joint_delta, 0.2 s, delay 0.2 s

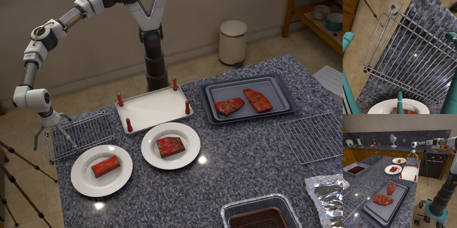R joints 72 58 -79 51 -93 82 70, 595 -517 8, -1 4 -100, -21 98 4, 175, tips 0 -125 183, 107 62 183, -107 62 183. Torso joints 450. Base. Camera 1707 -80 1258, -68 6 -73, 16 98 -7

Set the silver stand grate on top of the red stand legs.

R489498500501501488503500t500514506i489494507m511494507 B500500500
